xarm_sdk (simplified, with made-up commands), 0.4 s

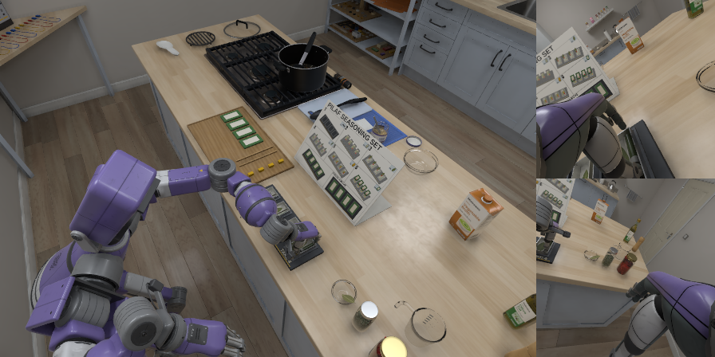R 414 -270 1170, 0 0 -100, 100 0 0, 96, tips 15 -12 123, 21 106 124, 4 106 125, -13 107 122. L 670 97 952, 9 5 -99, -86 -50 -10, 39, tips 15 -10 125, 15 -84 125, 6 -43 71, -10 -40 63. Base. Camera 539 -464 1953, 0 66 -75, 100 0 0
right.set_servo_cartesian([414.0, -270.2, 1170.4, 179.9, 0.1, 89.9])
right.set_gripper_position(850)
right.move_thumb(14.9, -12.0, 123.1)
right.move_index(21.1, 105.6, 124.2)
right.move_middle(3.9, 106.3, 125.3)
right.move_ring(-12.5, 106.7, 121.6)
left.set_servo_cartesian([669.6, 97.1, 952.0, -174.0, 0.0, -60.1])
left.set_gripper_position(343)
left.move_thumb(14.9, -9.8, 124.5)
left.move_index(15.2, -83.5, 125.2)
left.move_middle(6.3, -43.5, 71.2)
left.move_ring(-9.8, -40.3, 63.3)
base.move(0.0, 0.0, 0.0)

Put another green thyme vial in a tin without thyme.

right.set_servo_cartesian([414.1, -270.3, 1170.2, 179.9, 0.1, 89.9])
left.set_servo_cartesian([659.8, 109.5, 968.8, -174.4, 0.3, -60.1])
left.set_gripper_position(346)
left.move_thumb(14.9, -10.1, 124.5)
left.move_index(15.3, -83.8, 125.2)
left.move_middle(6.3, -43.5, 74.2)
left.move_ring(-9.9, -40.5, 66.2)
base.move(-0.1, 0.0, 0.0)
